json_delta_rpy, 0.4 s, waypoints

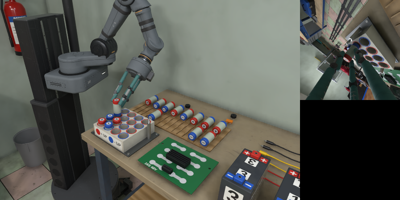R 381 -130 114, -26 -70 -66, 22 62 -75, 37. Base. Camera 816 -867 563, -33 82 -46, 93 37 0

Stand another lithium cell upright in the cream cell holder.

{"arm": {"position": {"x": 0.2, "y": 0.1, "z": -4.3}, "rotation": {"roll": 0.7, "pitch": -0.2, "yaw": 0.5}, "grip": 0.22}, "base": {"forward": 0.0, "left": 0.1, "turn_left": 0.0}}
